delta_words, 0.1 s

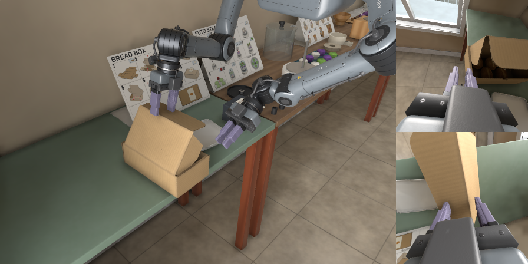R -102 512 890, -14 98 -15, -66 -20 -72, 60. L 85 570 803, -63 56 -54, -65 0 76, 19. Camera 1520, 1 56 83, 100 -1 0

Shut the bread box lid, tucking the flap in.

R right 2 down 3 away 1 tipaway 0 open 1 L right 11 up 5 near 31 tipaway 3 cw 11 tipright 4 close 19
